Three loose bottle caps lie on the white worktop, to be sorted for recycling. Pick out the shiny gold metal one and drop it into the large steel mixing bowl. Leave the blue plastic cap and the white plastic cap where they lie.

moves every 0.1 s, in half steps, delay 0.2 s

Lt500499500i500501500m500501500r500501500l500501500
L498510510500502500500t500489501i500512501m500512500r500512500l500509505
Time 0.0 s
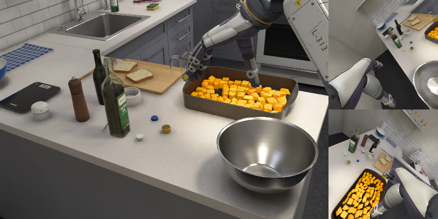C531 R566576522500600500414500551096t515488623i521606624m504606625r487607622l472604602e647557560 L522573403500600500586500449096t515512623i521394624m504394625r487393622l472396602e572578334

L492526523i500513501l500508504
L485542544500504500500t500485501i500513501m500512500r500512500
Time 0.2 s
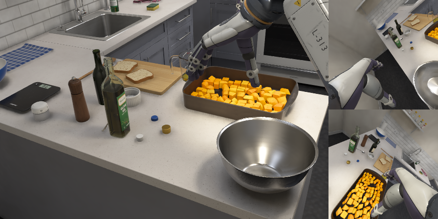C531 R566576522500600500414500551096t515488623i521606624m504606625r487607622l472604602e647557560 L522573403500600500586500449096t515511623i521396625m504394625r487394622l472397603e572578334

L478550563500506500500t500487500i500512500m500512500r500512500l501510504
L472556580500506500500t500488500i500510500m500512500r500512500
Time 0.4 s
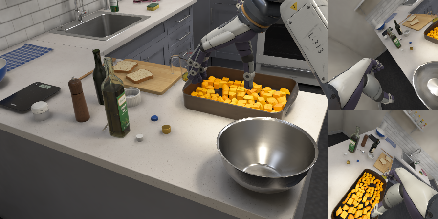C531 R566576522500600500414500551096t515488623i521606624m504606625r487607622l472604602e647557560 L521576406500600500585500448081t515502624i521406625m504405625r488404622l472404607e572578334

L470560587500506500500t500493500i500503500m500502500r500507500l500506501
L467560591500504500500t501478498i500511499m500506499r500504500l500504500
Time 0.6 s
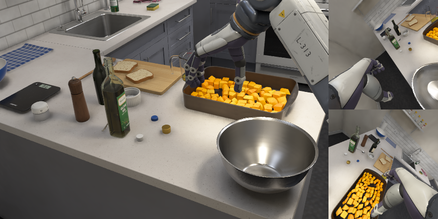C531 R566576522500600500414500551096t515488623i521606624m504606625r487607622l472604602e647557560 L519581412500600500584500446066t515494624i521414626m504411625r488411622l473409609e570578336

L467560591500504500500t500492500i500505500m500503500
L467560591502504500500t501482497i500512499m500508499e466486547
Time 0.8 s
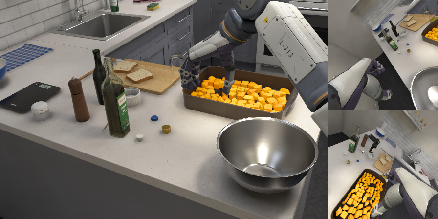C531 R566576522500600500414500551096t515488623i521606624m504606625r487607622l472604602e647557560 L516587421500600500583500445059t515489624i521416626m504414625r488416622l473413610e567577339

L469560591502506500500t499511500i500495500m500500501
L467560591501506502500t499511501m500499500
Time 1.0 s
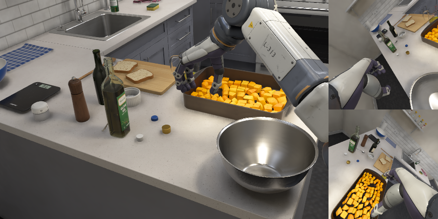C531 R566576522500600500414500551096t515488623i521606624m504606625r487607622l472604602e647557560 L513593430500600500583499444043t516478624i521423625m504418625r488417622l473415609e563576344

L467560591500506500500
L467560589500504500500
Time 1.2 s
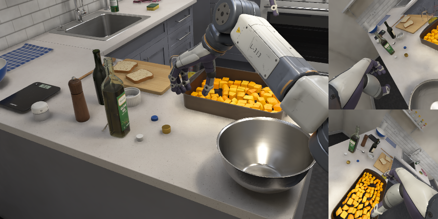C531 R566576522500600500414500551096t515488623i521606624m504606625r487607622l472604602e647557560 L510599439500600500581500442043t515479623i521423625m504419625r488417622l473415609e560574349

L467562589500504500500
L468562587501504502500
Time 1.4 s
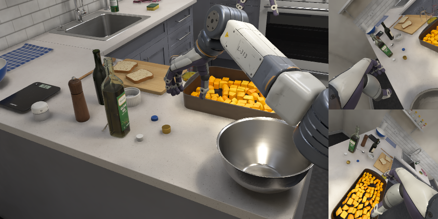C531 R566576522500600500414500551096t515488623i521606624m504606625r487607622l472604602e647557560 L506605448501600500580499440054t515487625i521418625m504418625r488417622l473415609e556574355

L468564587501506502500e471506573
L467564589501506502500
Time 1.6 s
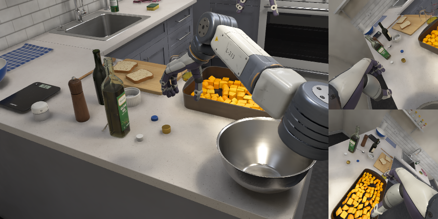C531 R566576522500600500414500551096t515488623i521606624m504606625r487607622l472604602e647557560 L503611457501600499579499439055t514488625i521418625m504418625r488417622l473415609e552575363

L468564587500506500500
L470568585500504500500
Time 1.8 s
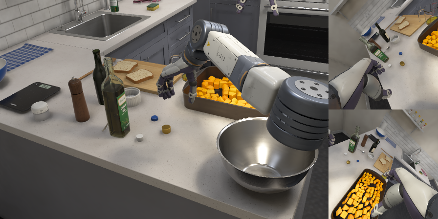C531 R566576522500600500414500551096t515488623i521606624m504606625r487607622l472604602e647557560 L500617465500600500578500438055t514488625i521418625m504418625r488417622l473415609e549576370

L469570583500504500500
L469576581501504502500
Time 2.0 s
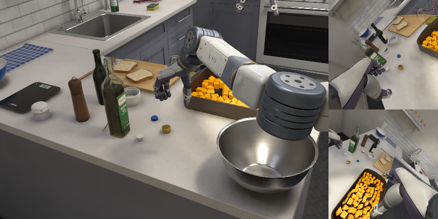C531 R566576522500600500414500551096t515488623i521606624m504606625r487607622l472604602e647557560 L497624474501600500577499436055t514488625i521418625m504418625r488417622l473415609e546577379

L473578576501506502500
L478578565e494538573
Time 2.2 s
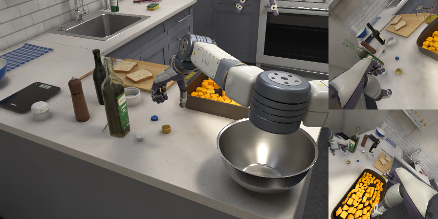C531 R566576522500600500414500551096t515488623i521606624m504606625r487607622l472604602e647557560 L494631482501600499576499435055t514488625i521418625m504418625r488417622l473415609e544580387

L481572551500504500500e499534564
L485560533
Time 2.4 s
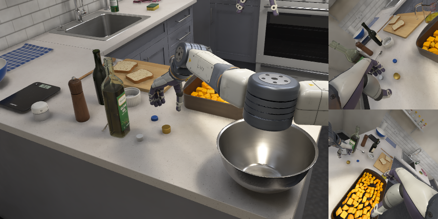C531 R566576522500600500414500551096t515488623i521606624m504606625r487607622l472604602e647557560 L491639490500600500575500433055t514488625i521418625m504418625r488417622l473415609e543584395

L494546517
L496528507
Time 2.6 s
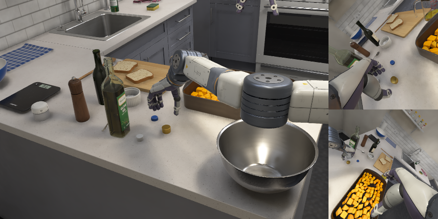C531 R566576522500600500414500551096t515488623i521606624m504606625r487607622l472604602e647557560 L490646495501600499574499433055t514488625i521418625m504418625r488417622l473415609e543588402

hold
hold
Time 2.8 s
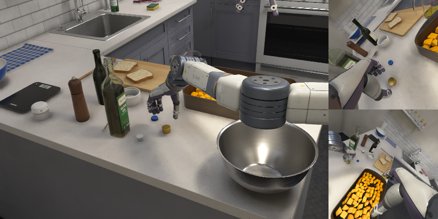C531 R566576522500600500414500551096t515488623i521606624m504606625r487607622l472604602e647557560 L489650496501600500574499432055t514488625i521418625m504418625r488417622l473415609e543590405

hold
L498514501
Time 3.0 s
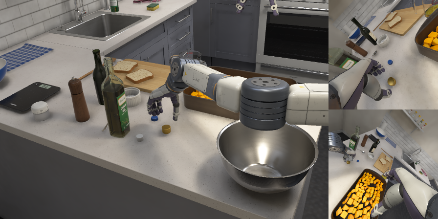C531 R566576522500600500414500551096t515488623i521606624m504606625r487607622l472604602e647557560 L489651496500600500574500433055t514488625i521418625m504418625r488417622l473415609e543591406

L493530502t501499500i500501500r500502500l500502500
L493546504t501494499i500503500m500501500
L493550504t500496500i500505500m500505500r500505500l500504500
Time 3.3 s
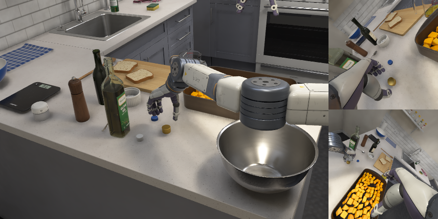C531 R566576522500600500414500551096t515488623i521606624m504606625r487607622l472604602e647557560 L489651496500600500574500433055t514488625i521418625m504418625r488417622l473415609e543592406

L495550503502500500500t500496500i500502500m500501500l500504500
L496540501t500492499i500504500m500503500r500505500l500505500
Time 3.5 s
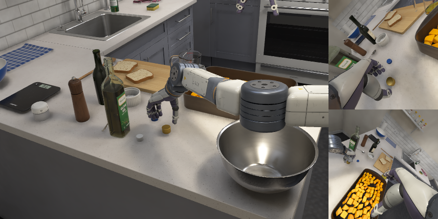C531 R566576522500600500414500551096t515488623i521606624m504606625r487607622l472604602e647557560 L488656496500600500574500433053t515487625i521419625m504418625r488418622l473416609e543594407

L500530500t500499500i500501500m500500501
L500522500t500494499i500504500m500503500e501506504
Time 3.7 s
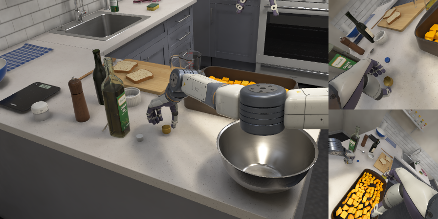C531 R566576522500600500414500551096t515488623i521606624m504606625r487607622l472604602e647557560 L487661497500600500574500432048t515484624i521421625m504421625r488421622l473419609e543597408

Lt500502500i500502500m500504500e501496502
Lt500496500i500503500m500502500
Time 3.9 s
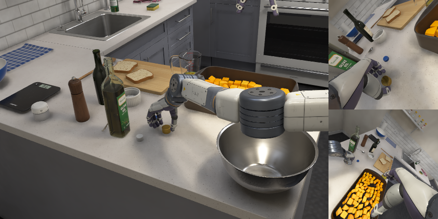C531 R566576522500600500414500551096t515488623i521606624m504606625r487607622l472604602e647557560 L487664497500600501574500432043t515480624i521423625m504421625r488424622l473422609e544599408

Lt500503501i500501500m500502500
Lt500497500i500505500m500505500r500505500l500505500
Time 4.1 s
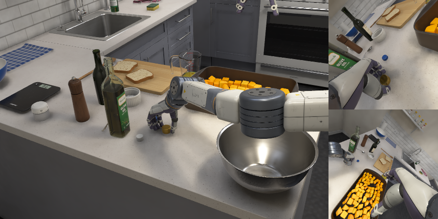C531 R566576522500600500414500551096t515488623i521606624m504606625r487607622l472604602e647557560 L487666497500600501574500433040t515479624i521425625m504423625r488424622l473422609e544599409

Lt500497500
Li500505500m500505500r500505500l500505500
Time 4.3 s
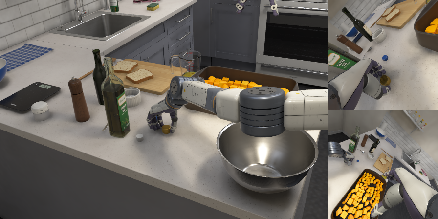C531 R566576522500600500414500551096t515488623i521606624m504606625r487607622l472604602e647557561 L487665497500600501574500433039t515479624i521426625m504424625r488424622l473422609e544599409

Lt500496500i500505500m500505500r500505500l500505500
Lt500497500i500505500m500505500r500505500l500505500
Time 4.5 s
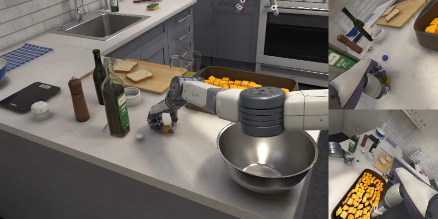C531 R566576522500600500414500551096t515488623i521606624m504606625r487607622l472604602e647557561 L487666497500600501574500433034t515478624i521429625m504428625r488428622l473426609e544599409

Lt500497500i500505500m500505500r500505500l500505500
Lt500501500i500499500m500505500r500505500l500505500
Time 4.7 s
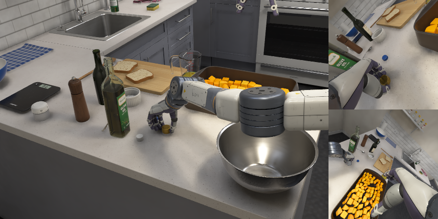C531 R566576522500600500414500551096t515488623i521606624m504606625r487607622l472604602e647557561 L487666497500600501574500433030t515476624i521431625m504430625r488430622l473428609e544599409

Lt500499500i500501500m500501500r500505500l500505500
Lt500492498i500504499m500501499
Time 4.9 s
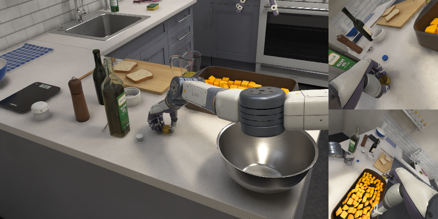C531 R566576522500600500414500551096t515488623i521606624m504606625r487607622l472604602e647557561 L487665497500600501574500433028t515476624i521433626m504433626r488434622l472432609e544599409

Lt501485497i500508499m500502499
Lt501488498i500506499
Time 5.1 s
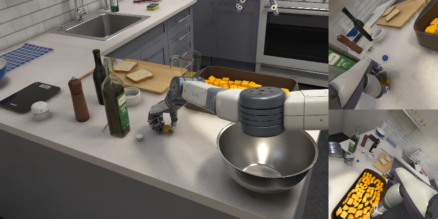C531 R566576522500600500414500551096t515488623i521606624m504606625r487607622l472604602e647557561 L487665497500600501574500433028t515477625i521432626m504434626r488437622l472435609e544599409

Lt501489497i500507498m500504498
Lt501489497
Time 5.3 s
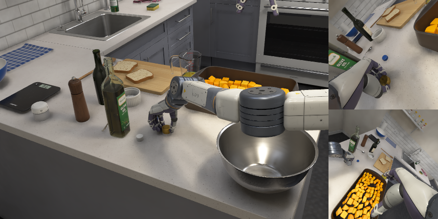C531 R566576522500600500414500551096t515488623i521606624m504606625r487607622l472604602e647557561 L487665497500600501574500433026t515475624i521433626m504433626r488439622l472436609e544599409

hold
Lt501488497i499507498
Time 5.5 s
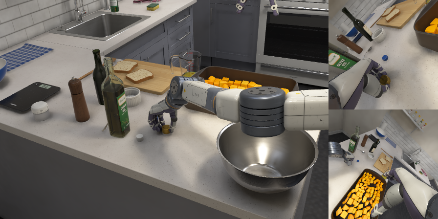C531 R566576522500600500414500551096t515488623i521606624m504606625r487607622l472604602e647557561 L487665497500600501574500433026t515474624i521433626m504433626r488439622l472436609e544599409

Li499508498
L502490500t501487497
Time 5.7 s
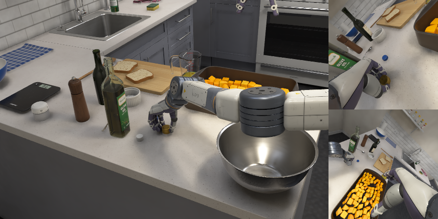C531 R566576522500600500414500551096t515488623i521606624m504606625r487607622l472604602e647557561 L487666497500600501574500433025t515474624i522433625m504434625r488439622l472436609e544599409

L502472499
L508450492500504500500
